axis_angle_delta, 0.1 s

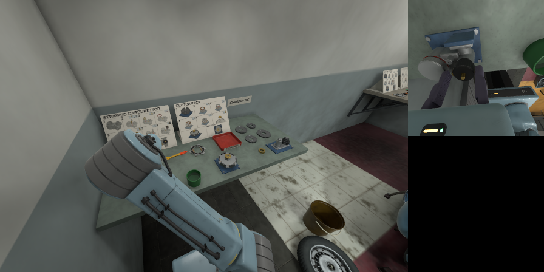R 510 198 903, 1 0 -100, 8 -100 0, 48. Camera 20 151 1468, 74 -31 -60, -38 -92 0

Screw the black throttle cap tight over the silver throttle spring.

position: 1.0 0.2 0.0; rotation: 0.00 0.00 1.00 24.5
